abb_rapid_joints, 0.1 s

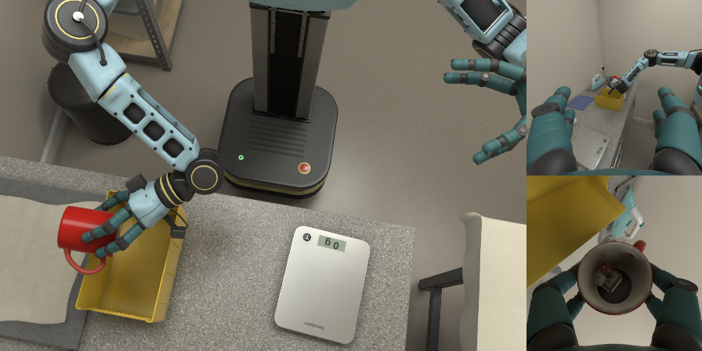R joints 95 18 -121 84 -144 104 -96, 615 -242 208, 56 -78 -27, 66 22 72, 68, tips 19 -41 131, 19 43 131, -19 41 131, -19 -40 131. L joints 5 46 43 113 -50 88 -132, 385 313 432, 36 -93 -7, -93 -35 -5, 112, tips 19 66 131, 19 -66 131, -19 -66 131, -19 66 131. Torso joints 822. Camera 726 76 1057, -30 -6 -95, -18 98 0
T_ROB_R: MoveAbsJ [95.1,18.1,-120.6,84.1,-144.0,104.5,-95.9], vmax, fine, tool0;
T_ROB_R: g_MoveTo 67.7;
T_ROB_R: Set_thumb [19.3,-40.9,130.6];
T_ROB_R: Set_index [18.6,43.0,131.2];
T_ROB_R: Set_middle [-18.6,41.4,131.3];
T_ROB_R: Set_ring [-18.6,-40.4,131.2];
T_ROB_L: MoveAbsJ [4.6,46.3,42.5,112.8,-49.8,88.4,-132.2], vmax, fine, tool0;
T_ROB_L: g_MoveTo 111.7;
T_ROB_L: Set_thumb [18.6,66.1,131.0];
T_ROB_L: Set_index [18.6,-66.2,131.0];
T_ROB_L: Set_middle [-18.6,-66.2,131.0];
T_ROB_L: Set_ring [-18.6,66.2,131.0];
Set_torso [821.8];

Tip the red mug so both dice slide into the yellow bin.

T_ROB_R: MoveAbsJ [95.4,16.3,-121.9,82.7,-142.9,105.4,-97.3], vmax, fine, tool0;
T_ROB_R: g_MoveTo 53.1;
T_ROB_R: Set_thumb [19.0,-18.6,127.0];
T_ROB_R: Set_index [19.6,10.0,125.2];
T_ROB_R: Set_middle [-17.6,8.4,124.3];
T_ROB_R: Set_ring [-17.6,-8.4,124.2];
T_ROB_L: MoveAbsJ [4.6,46.3,42.6,112.8,-49.8,88.5,-132.2], vmax, fine, tool0;
